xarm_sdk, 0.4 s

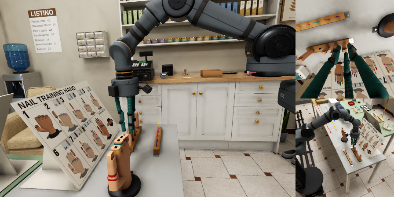R 666 1 855, -1 0 -100, -63 77 0, 28. Base. Camera 409 575 1127, 28 -93 -24, -96 -28 -4
arm.set_servo_cartesian([666.5, 1.5, 854.8, 179.8, -0.4, -140.6])
arm.set_gripper_position(186)
base.move(0.0, 0.0, 0.0)

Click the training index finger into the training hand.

arm.set_servo_cartesian([666.5, 1.3, 839.5, 179.9, -0.4, -140.7])
arm.set_gripper_position(60)
